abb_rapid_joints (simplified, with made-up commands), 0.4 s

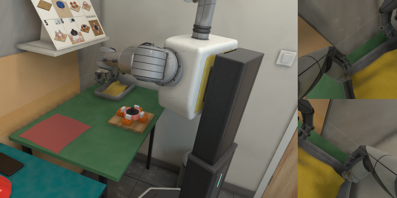R joints 55 31 -40 52 55 -52 -1, 854 -271 81, 0 0 -100, 93 37 0, 16, tips 16 35 134, 26 66 135, 7 67 135, -11 44 71. L joints 81 1 -99 46 54 -66 101, 783 -96 78, 1 0 -100, -93 -37 -1, 16, tips 16 -35 134, 26 -66 135, 7 -67 135, -11 -43 71. Torso joints 758. Base. Camera -330 735 696, 56 -69 -46, -74 -67 10
T_ROB_R: MoveAbsJ [55.5,30.6,-39.6,52.2,55.4,-52.1,-0.7], v10, fine, tool0;
T_ROB_R: g_MoveTo 15.8;
T_ROB_R: Set_thumb [16.0,34.8,134.0];
T_ROB_R: Set_index [25.8,66.4,135.3];
T_ROB_R: Set_middle [6.6,67.1,135.2];
T_ROB_R: Set_ring [-10.6,43.5,71.4];
T_ROB_L: MoveAbsJ [81.1,0.6,-98.6,46.1,54.5,-65.6,100.9], v10, fine, tool0;
T_ROB_L: g_MoveTo 15.7;
T_ROB_L: Set_thumb [16.0,-34.9,134.2];
T_ROB_L: Set_index [25.5,-66.4,135.2];
T_ROB_L: Set_middle [6.6,-67.0,135.3];
T_ROB_L: Set_ring [-10.6,-43.4,71.0];
Set_torso [758.4];
Set_base [0.0,0.0,0.0];

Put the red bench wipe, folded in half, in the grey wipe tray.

T_ROB_R: MoveAbsJ [52.7,34.9,-38.1,62.8,53.8,-56.8,4.0], v150, fine, tool0;
T_ROB_R: g_MoveTo 16.1;
T_ROB_R: Set_thumb [16.4,34.3,134.1];
T_ROB_R: Set_index [25.8,66.7,135.2];
T_ROB_R: Set_middle [6.7,67.2,134.9];
T_ROB_R: Set_ring [-10.7,43.8,71.6];
T_ROB_L: MoveAbsJ [83.2,4.6,-96.2,56.6,53.4,-71.1,104.7], v150, fine, tool0;
T_ROB_L: g_MoveTo 16.2;
T_ROB_L: Set_thumb [15.8,-34.5,134.5];
T_ROB_L: Set_index [26.1,-66.4,135.2];
T_ROB_L: Set_middle [6.6,-67.3,135.3];
T_ROB_L: Set_ring [-10.6,-43.4,71.1];
Set_base [0.1,0.0,0.0];
